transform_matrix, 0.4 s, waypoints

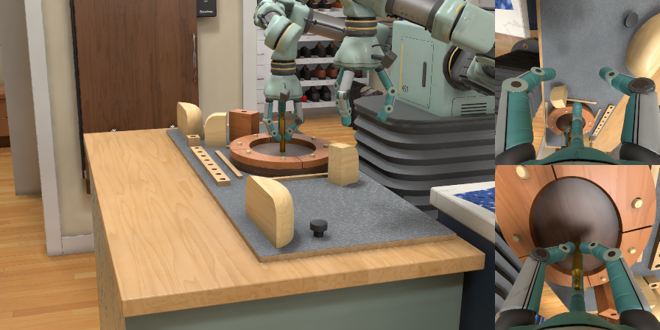R 453 2 79, 0 -1 -100, 70 -71 0, 8, tips 0 -12 147, 10 6 147, -10 6 146. L 423 363 201, 0 0 -100, 76 65 0, 75, tips 0 46 147, 39 -23 146, -39 -23 146. Base. Camera 975 1565 479, -26 -93 -28, -96 27 0
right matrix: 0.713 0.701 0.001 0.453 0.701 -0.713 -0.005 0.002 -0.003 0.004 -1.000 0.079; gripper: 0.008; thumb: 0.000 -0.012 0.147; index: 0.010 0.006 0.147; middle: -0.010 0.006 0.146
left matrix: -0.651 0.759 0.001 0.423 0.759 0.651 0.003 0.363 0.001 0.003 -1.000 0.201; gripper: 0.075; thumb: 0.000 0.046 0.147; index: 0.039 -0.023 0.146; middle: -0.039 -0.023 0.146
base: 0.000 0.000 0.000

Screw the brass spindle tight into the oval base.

right matrix: 0.987 -0.163 -0.002 0.453 -0.163 -0.987 -0.002 0.003 -0.001 0.002 -1.000 0.079; gripper: 0.000; thumb: 0.000 0.002 0.139; index: -0.008 -0.006 0.135; middle: 0.006 -0.003 0.136
left matrix: -0.651 0.759 0.002 0.423 0.759 0.651 0.004 0.363 0.002 0.004 -1.000 0.202; index: 0.038 -0.023 0.146
